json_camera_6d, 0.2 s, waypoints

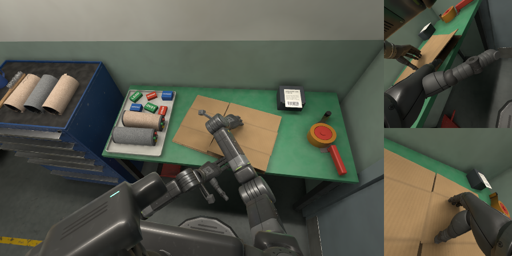R 184 6 1061, 12 50 86, 68 -67 30, 96, tips 17 -7 125, 21 106 124, 4 105 125, -13 107 122, -28 104 102. L 104 232 957, 16 49 86, -74 63 -22, 96, tips 123 -15 40, 27 -143 98, -1 -155 100, -19 -144 99, -17 -40 55. Base. Camera 945, -12 -53 -84
{"right": {"position": [0.184, 0.006, 1.061], "rotation": [-0.725, -0.543, 0.423, 0.677, -0.672, 0.299], "gripper": 0.096, "thumb": [0.017, -0.007, 0.125], "index": [0.021, 0.106, 0.124], "middle": [0.004, 0.105, 0.125], "ring": [-0.013, 0.107, 0.122], "little": [-0.028, 0.104, 0.102]}, "left": {"position": [0.104, 0.232, 0.957], "rotation": [0.647, 0.604, -0.466, -0.745, 0.632, -0.216], "gripper": 0.096, "thumb": [0.123, -0.015, 0.040], "index": [0.027, -0.143, 0.098], "middle": [-0.001, -0.155, 0.100], "ring": [-0.019, -0.144, 0.099], "little": [-0.017, -0.040, 0.055]}, "base": [0.000, 0.000, 0.000]}

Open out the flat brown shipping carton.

{"right": {"position": [0.185, 0.017, 1.069], "rotation": [-0.723, -0.537, 0.435, 0.677, -0.676, 0.290], "gripper": 0.096, "thumb": [0.017, -0.016, 0.122], "index": [0.021, 0.106, 0.124], "middle": [0.003, 0.103, 0.125], "ring": [-0.013, 0.107, 0.122], "little": [-0.028, 0.104, 0.102]}, "left": {"position": [0.104, 0.227, 0.957], "rotation": [0.660, 0.591, -0.463, -0.731, 0.646, -0.218], "gripper": 0.096, "thumb": [0.123, -0.015, 0.040], "index": [0.027, -0.143, 0.098], "middle": [-0.003, -0.161, 0.090], "ring": [-0.017, -0.148, 0.094], "little": [-0.017, -0.039, 0.055]}, "base": [0.000, 0.000, 0.000]}
